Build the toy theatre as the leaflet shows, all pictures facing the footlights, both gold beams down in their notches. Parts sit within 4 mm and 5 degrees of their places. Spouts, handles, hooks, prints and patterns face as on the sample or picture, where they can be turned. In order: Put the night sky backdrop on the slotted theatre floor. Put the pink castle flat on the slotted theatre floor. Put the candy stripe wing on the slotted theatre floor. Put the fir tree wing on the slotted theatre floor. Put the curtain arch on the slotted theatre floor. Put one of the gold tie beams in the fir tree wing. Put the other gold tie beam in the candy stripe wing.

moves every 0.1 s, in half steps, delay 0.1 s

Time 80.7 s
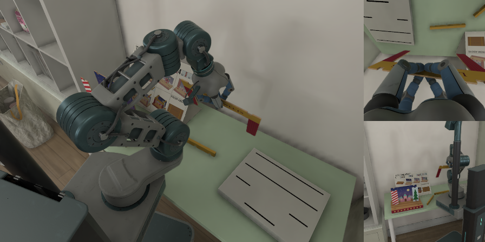C546 R526613385537588529485475596005t500488656i512500656m500512656r489500657e452578321

R402478539514492515500
R399480537512490517500
R397480535510490517500
R397478533508490519500
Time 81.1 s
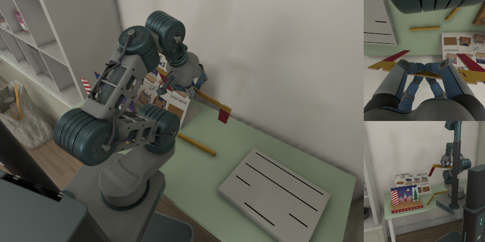C546 R504609394526589539482465592005t500488656i512500656m500512656r489500657e451585317

R395478530506490521500
R396480525506490521500
R394480522504490520500
R392480520500490520500e509494509
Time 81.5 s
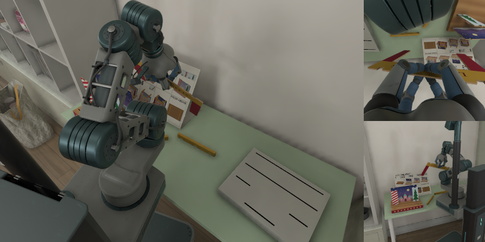C546 R481605399511589544481458589005t500488656i512500656m500512656r489500657e453587316

R392484520498490520500e507488513
R394488522498490518500e509484513
R392492524494492517500e506476517
R392496526491494513500i472499480m499474482r530499479e503470524
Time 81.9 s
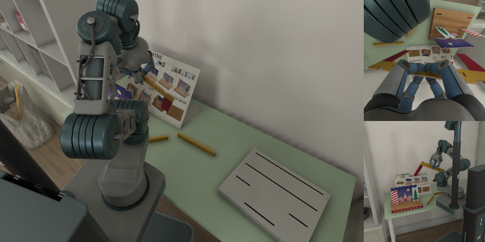C546 R458602403497590543480457588005t500488656i512500656m500512656r489500657e453586318

R393504530489496511500i472499480m499474482r530499479e499462528
R393510532487496509500i472499480m499474482r530499479e498454538
R395518536482498504500i472499480m499474482r530499479e493446549
R398524541480500500500i472499480m499474482r530499479e489442564
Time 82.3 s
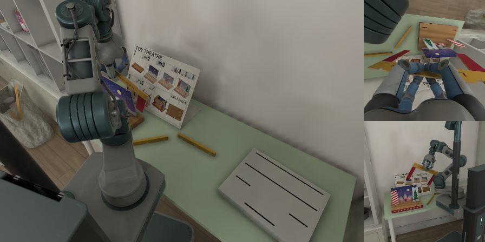C546 R438603408490593536481463591005t500488656i512500656m500512656r489500657e451578324

R402532547480502498500i472499480m499474482r530499479e489440582
R405538549479504496500i472499480m499474482r530499479
R409544552477504492500i472499480m499474482r530499479
R413550552475504491500i472499480m499474482r530499479
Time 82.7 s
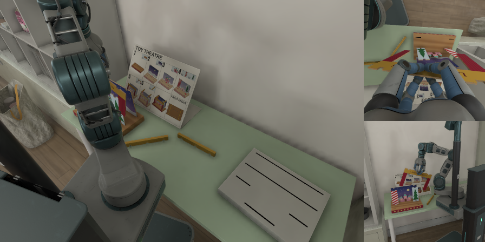C546 R417610417493598521482478596005t500488656i512500656m500512656r489500657e447565341

R417556553477506488500i472499480m499474482r530499479
R419560551476506486500i472498479m499474482r530498479
R423566551476506486500i472498479m499474482r530498479
R433574550479506488500i472498480m499474482r530498479
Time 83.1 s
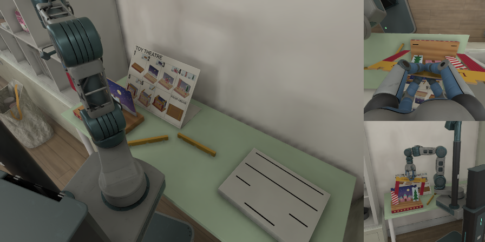C546 R400621427503600502484498599005t500488656i512500656m500512656r489500657e437558366

R446582544483504490500i472498480m499474482r530498479
R459582533487504491500i472498480m499474482r530498479
R476566521493502495500i472498480m499474482r530498479
R491544509498502498500i472498480m499474482r530498479
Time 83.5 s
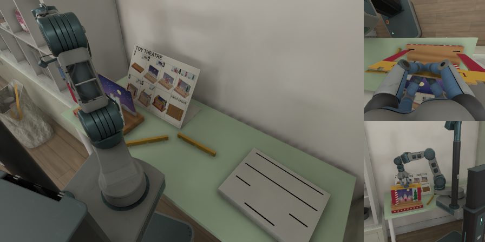C546 R388638436512599488488514598005t500488656i512500656m500512656r489500657e420561385

R500522502i472498480m499474482r530498479
Ri472498480m499474482r530498479
Ri472498480m499474482r530498479
Ri472498480m499474482r530498479
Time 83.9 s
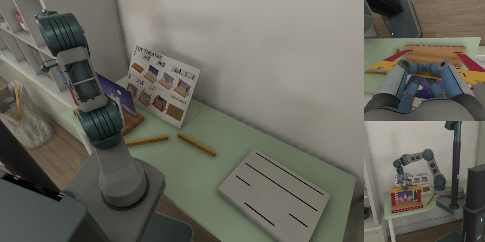C546 R387644437513598487489515598005t500488656i512500656m500512656r489500657e418563387

R500500500i472498480m498474482r530498479
R500506500500498500500i472498480m498474482r530498479
R500512500502498498500i472498480m498474482r530498479
R502514500i472498480m498474482r530498479
R502512500502498498500i472498480m498474482r530498479
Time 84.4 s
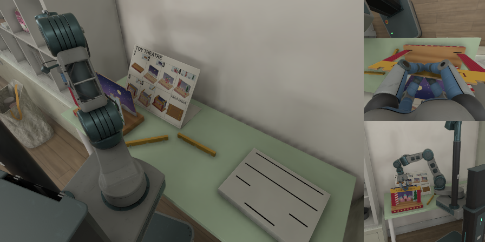C546 R387645437513598487489514598005t500488656i512500656m500512656r489500657e417563388

R502508500i472498480m498474482r530498479
Ri472498480m498474482r530498479
Ri472498480m498474482r530498479
Ri472498480m498474482r530498479
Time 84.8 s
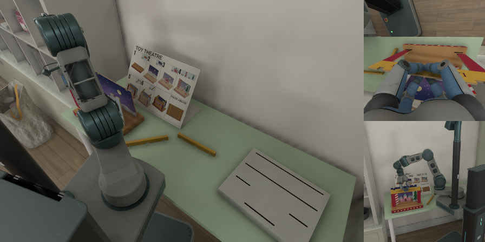C546 R387647437514598488488514598005t500488656i512500656m500512656r489500657e417563388

Ri472498480m498474482r530498479
R500506498i472498480m498474482r530498479
R500512498i472498480m498474482r530498479
R500514498i472498480m498474482r530498479
R500512500i472498480m498474482r530498479
R500512500i472498480m498474482r530498479
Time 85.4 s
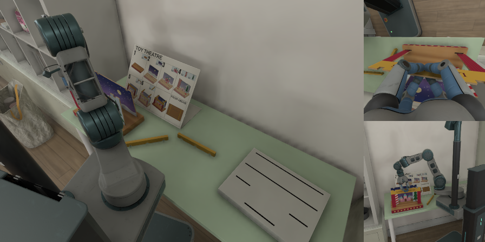C546 R387649436515598488488514598005t500488656i512500656m500512656r489500657e417563388

R500512500i472498480m498474482r530498479
R502512500i472498480m498474482r530498479
R502512502i472498480m498474482r530498479
R502512502t499519488i472498480m498474482r530498479
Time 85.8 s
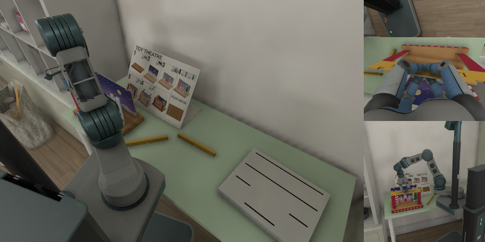C546 R387652436515598488488514598005t500488656i512500656m500512656r489500657e416563389

R500510500t499519488i472498480m498474482r530498479
Rt499519488i472498480m498474482r530498478
Ri472498480m498474482r530498478
R502500500i472498480m498474483r530498479
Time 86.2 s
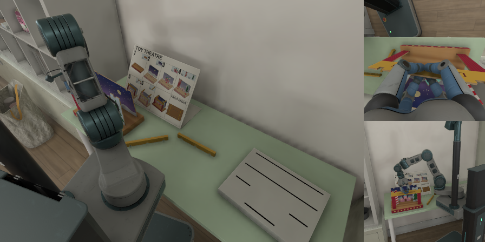C546 R387654436514598488488514598005t500488656i512500656m500512656r489500657e416564389

Ri472498480m498474483r530498479
R500500500i472498480m498474483r530498479
R498504502498500498500i472498480m498474483r530498479
R496508502i472498480m498474483r530498479
R496512502498500498500i472498480m498474483r530498479
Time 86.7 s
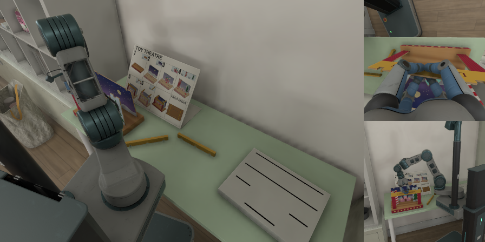C546 R387655437515598487488515598005t500488656i512500656m500512656r489500657e416564390

R496512500i472498480m498474483r530498479
R496510502500500498500i472498480m498474483r530498479
R498506502500500498500t499518488i472498480m498474482r530498478
Rt499518488i472498480m498474482r530498478
